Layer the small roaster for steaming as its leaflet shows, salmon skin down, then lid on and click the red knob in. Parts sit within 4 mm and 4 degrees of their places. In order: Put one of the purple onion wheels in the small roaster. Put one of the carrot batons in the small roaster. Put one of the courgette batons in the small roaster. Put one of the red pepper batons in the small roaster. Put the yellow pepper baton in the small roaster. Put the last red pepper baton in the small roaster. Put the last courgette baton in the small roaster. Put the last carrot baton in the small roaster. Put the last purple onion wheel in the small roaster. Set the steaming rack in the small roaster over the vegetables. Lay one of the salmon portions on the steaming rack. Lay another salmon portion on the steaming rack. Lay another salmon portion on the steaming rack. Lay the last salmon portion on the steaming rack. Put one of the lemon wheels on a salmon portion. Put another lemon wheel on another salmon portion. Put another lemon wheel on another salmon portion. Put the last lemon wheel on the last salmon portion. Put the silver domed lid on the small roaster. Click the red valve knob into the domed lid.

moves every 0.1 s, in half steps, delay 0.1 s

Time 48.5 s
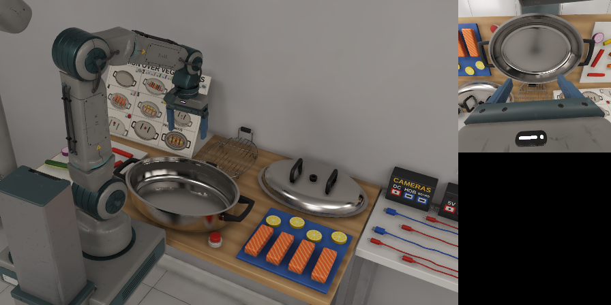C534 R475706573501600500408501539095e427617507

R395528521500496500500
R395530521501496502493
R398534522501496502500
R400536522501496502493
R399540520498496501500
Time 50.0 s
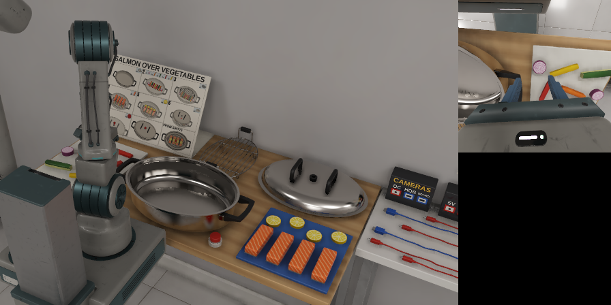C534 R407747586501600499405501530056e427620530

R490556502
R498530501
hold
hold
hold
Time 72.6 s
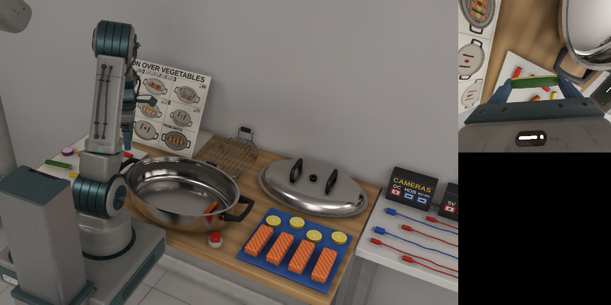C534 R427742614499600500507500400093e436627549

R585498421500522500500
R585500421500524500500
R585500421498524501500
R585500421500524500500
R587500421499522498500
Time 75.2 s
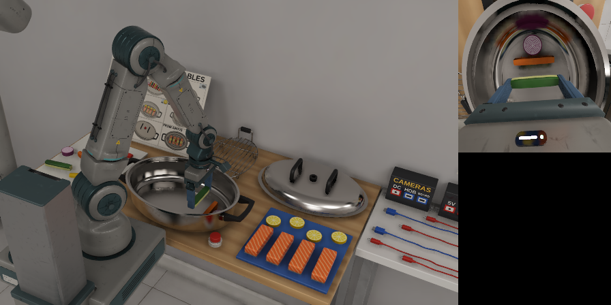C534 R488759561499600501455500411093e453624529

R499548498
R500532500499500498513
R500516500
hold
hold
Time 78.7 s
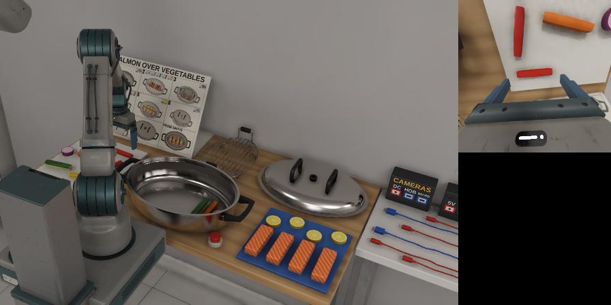C534 R414757634500600500413500549106e420640569

hold
hold
R499520498
R498542496
R498552496
R499544498
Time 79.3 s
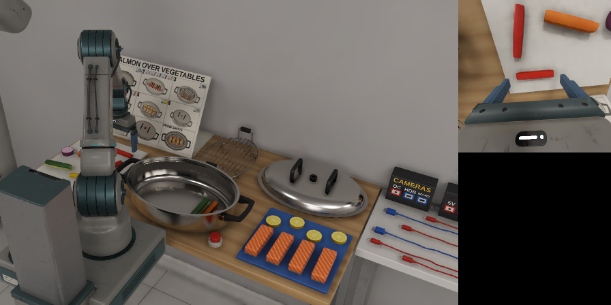C534 R414761634500600500412500548106e420641571

R499526498
R500510500
hold
R502498499500500500478
hold
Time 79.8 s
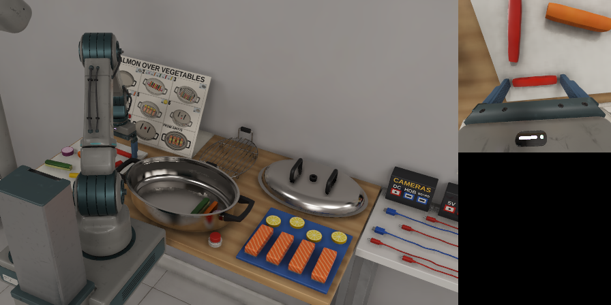C534 R413767633500600500412500548106e420644574

R500500500
hold
R500500500
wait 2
R500480500
R503458497500498500500
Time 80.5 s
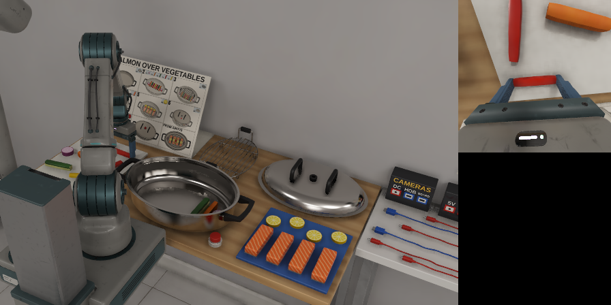C534 R413767633500600500412500548087e420644574

R512432488500484500500
R525420473500468500500
R544422456501458502500
R558434438498454501500
R569452429498452501500
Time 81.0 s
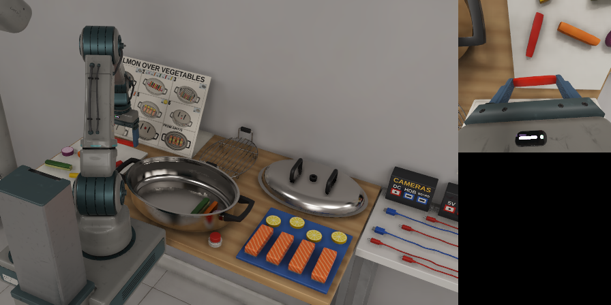C534 R418751629500600501405500531087e424635563

R571464424498452501500
R573476420498450501500
R575482419500450500500
R575490419500450500500
R577494419500450500500
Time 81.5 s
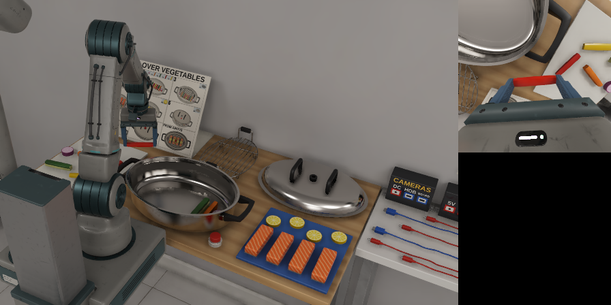C534 R437743610500600500401500488087e433625545

R576498417500448500500
R577500419500448500500
R575500419499450498500
R575500419499450498500
R577502419500450500500
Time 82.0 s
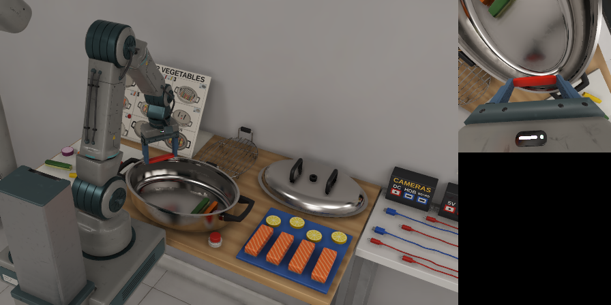C534 R457742589500600501415500447087e437621531

R577504419498450501500
R574504422498452501500
R568506427500456500500
R554508440500466500500
R538512458499476498500
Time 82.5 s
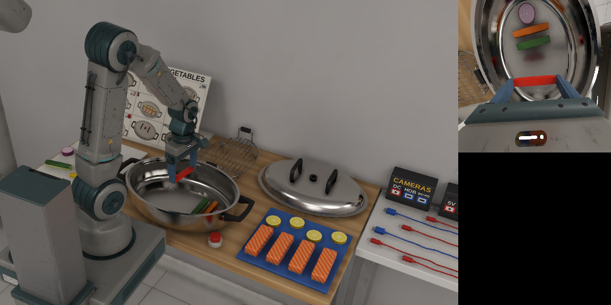C534 R476743570499600500445500417087e440619523

R519508480499486498500
hold
hold
hold
hold
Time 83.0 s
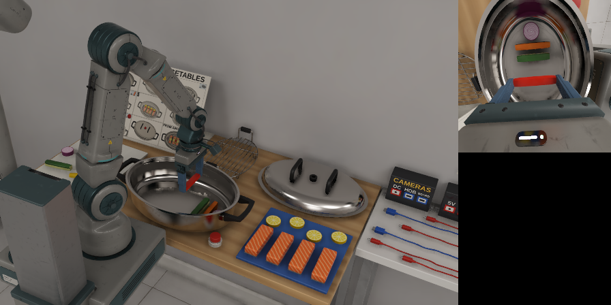C534 R481745564500600500455500411087e442620522

hold
hold
R500520500
R500542500
R500570500
R499582498e553528559
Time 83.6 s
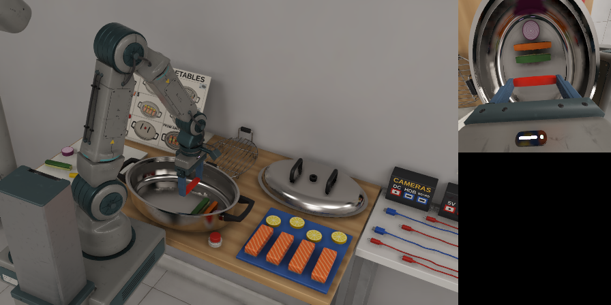C534 R481750564500600500454500411087e444621525

R497580499
R498566501
R499548498
R501532497502500499513
R500516500
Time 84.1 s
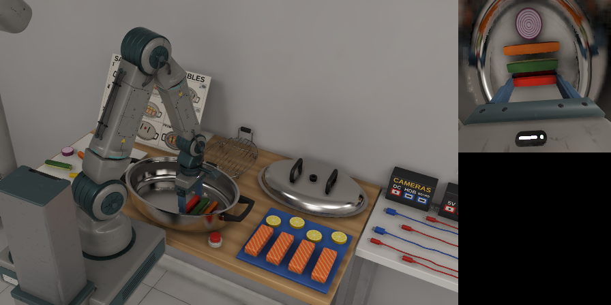C534 R481767564500600500454500411088e457628538

hold
hold
hold
hold
R500478500
R496454502
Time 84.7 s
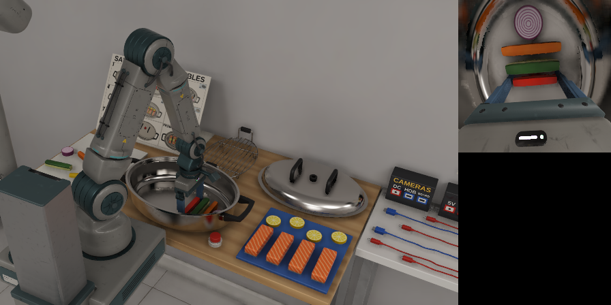C534 R481768564500600501455501411100e458629539

R480428509
R457418517
R431422527
R413436531
R400454537498500501500
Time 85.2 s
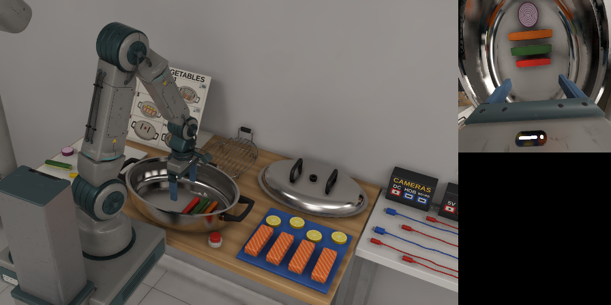C534 R473752567500600501454501411100e443621527

R395468539498504501503
R391478541498520501500
R389484540500536500500
R389490542501546502500
R388494543501550502500
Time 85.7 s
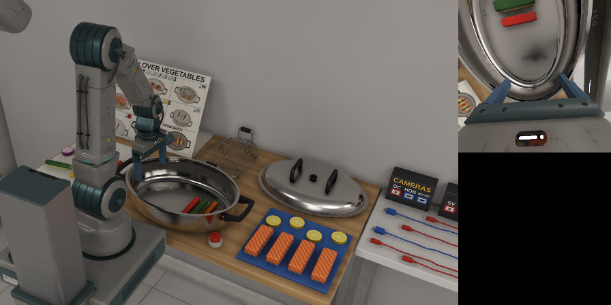C534 R446743576501600500444500417103e431618521

R388498543501552502500
R388500543500554500504
R389504542500554500500
R389508542498552501500
R389514542501552502500
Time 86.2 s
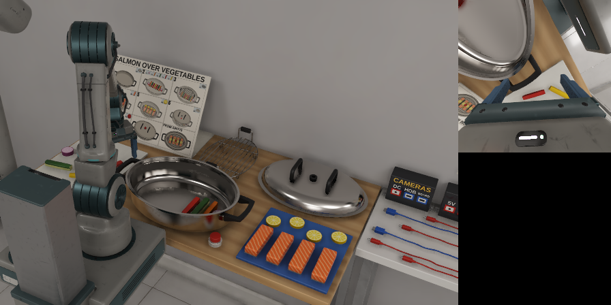C534 R418742586501600500413501450107e427619528

R391524541501552502500
R400540537501550502500
R417554531500546500500
R446560521500536500500
R472554511500526500500
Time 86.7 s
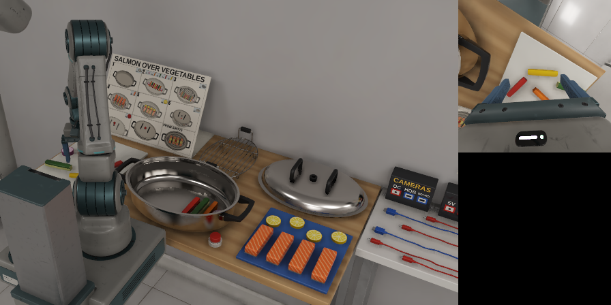C534 R392750595501600499400500492107e420625545

R493532503503514501500
R500512500503506501500
hold
hold
hold
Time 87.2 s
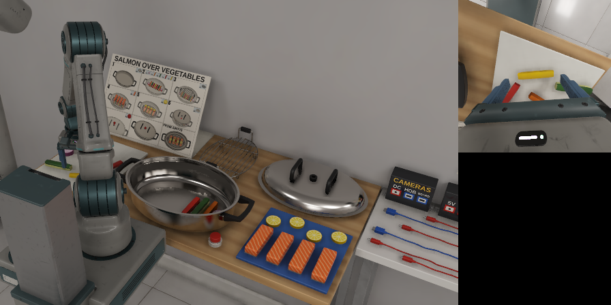C534 R388758596500600500400500504107e416629552

R498520501
R495540502500502500500
R497548503
R499540503
R501524497
